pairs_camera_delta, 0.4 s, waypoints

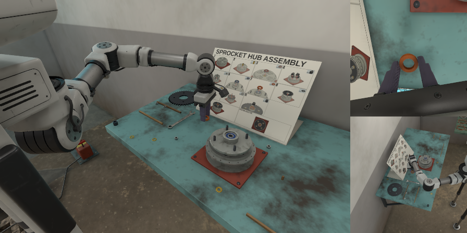R 128 -3 807, 8 83 55, -52 51 -68, 34. Base. Camera 500, -9 -83 -55

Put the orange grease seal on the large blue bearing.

position x=+15 y=-13 z=-92 rotation rx=+0.0 ry=+0.1 rz=+0.1 grip=-1 | base forward=+0 left=+0 turn_left=+0.0
